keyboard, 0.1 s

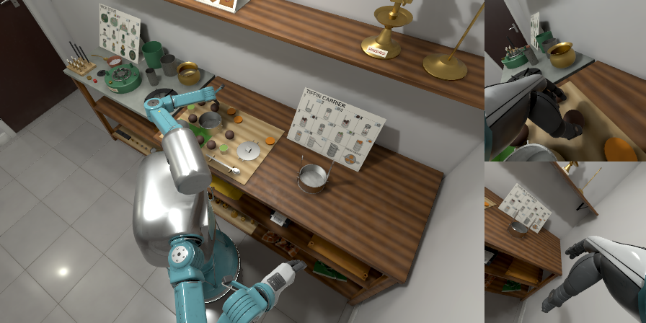R 79 878 186, 21 97 15, 77 -26 58, 96, tips 15 -12 123, 21 106 124, 4 106 125. L -229 1204 1250, 31 91 27, 73 -4 -68, 41, tips 15 -8 124, 15 -85 125, 6 -44 74. Base. Camera 1296, -4 83 56, 100 5 0

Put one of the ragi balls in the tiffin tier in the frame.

L> f13
